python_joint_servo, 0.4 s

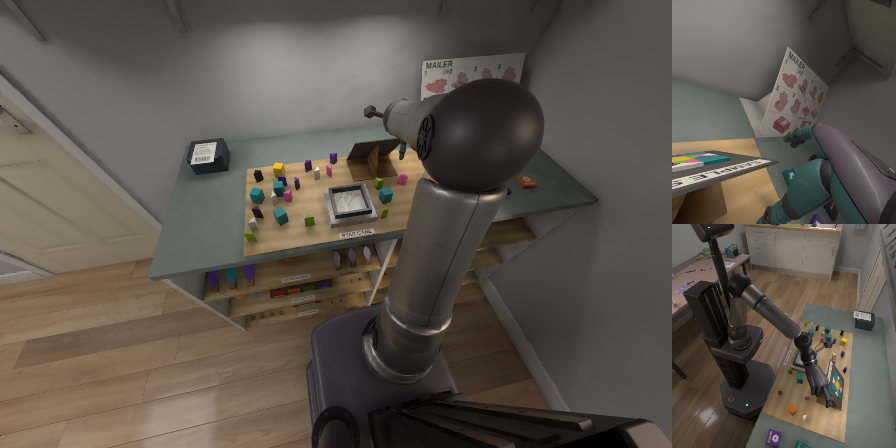R joints 15 20 0 97 -65 32 81, 598 -230 967, 17 -26 -95, 65 -70 30, 96, tips 15 -12 123, 23 106 124, 6 106 125, -10 40 66, -21 39 60. Torso joints 542. Base. Head -12 54. Camera 13 138 1418, 57 -12 -81, -20 -98 0
arm.servo_j([0.261, 0.342, 0.008, 1.692, -1.141, 0.551, 1.407])
arm.gripper.move(0.096)
arm.move_thumb(0.015, -0.012, 0.123)
arm.move_index(0.023, 0.106, 0.124)
arm.move_middle(0.006, 0.106, 0.125)
arm.move_ring(-0.010, 0.040, 0.066)
arm.move_little(-0.021, 0.039, 0.060)
torso.move(0.542)
base.move(0.000, 0.000, 0.000)
head.move(-0.204, 0.949)

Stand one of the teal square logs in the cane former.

arm.servo_j([0.195, 0.426, 0.017, 1.537, -0.855, 0.984, 1.581])
